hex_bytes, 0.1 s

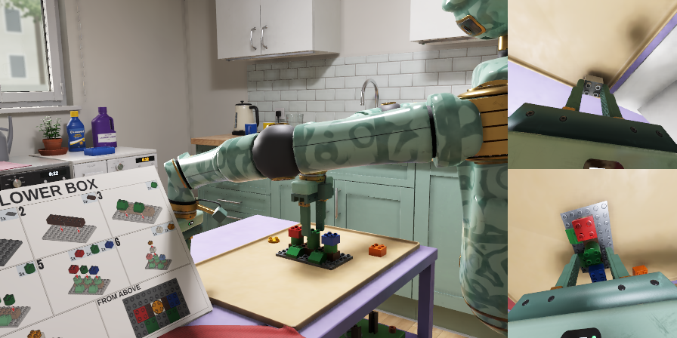R 134 323 1097, 0 100 0, 66 0 75, 48. L -173 369 978, -11 99 3, -41 -2 -91, 31. Base. Camera 401, 0 16 99, 100 3 0

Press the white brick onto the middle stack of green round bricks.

7DA87B75780080080090383275476C8217FD8FCFFF800800800
